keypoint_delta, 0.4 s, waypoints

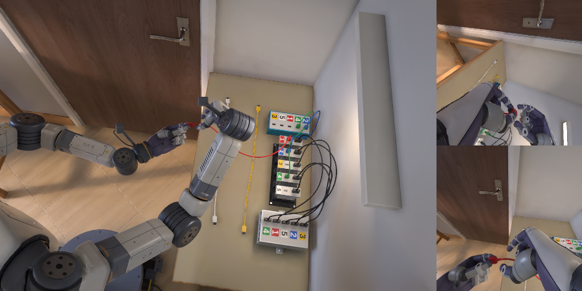R -13 926 489, -56 83 -2, 27 20 94, 17, tips 15 24 124, 15 69 125, 7 43 74, -10 40 66, -22 39 59. L -60 949 482, 88 -45 16, -22 -69 -69, 0, tips 16 -38 123, 17 -56 124, 7 -45 63, -10 -42 56, -22 -42 51. Base. Camera 2000, 4 91 40, 100 -4 0

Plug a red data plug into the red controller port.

R496487498499502500505504508t500500500i500500500m500500500r500500500l500500500 L499504539498499439500487447t502488496i502512495m500500500r500501501l501501501 B500500500
